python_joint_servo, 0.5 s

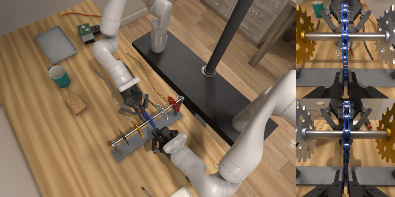R joints 13 34 -3 113 -82 50 139, 471 27 131, 5 82 -58, 100 -6 0, 5. L joints 0 37 10 107 -64 73 144, 478 127 132, -5 -82 -57, -100 7 0, 5. Camera 664 268 908, -30 -33 -89, -77 64 2
right.servo_j([0.226, 0.600, -0.045, 1.967, -1.437, 0.873, 2.419])
right.gripper.move(0.005)
left.servo_j([-0.002, 0.643, 0.167, 1.874, -1.113, 1.270, 2.510])
left.gripper.move(0.005)

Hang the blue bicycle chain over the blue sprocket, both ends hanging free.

right.servo_j([0.226, 0.603, -0.046, 1.967, -1.439, 0.872, 2.422])
right.gripper.move(0.032)
left.servo_j([-0.002, 0.645, 0.167, 1.875, -1.114, 1.269, 2.513])
left.gripper.move(0.033)
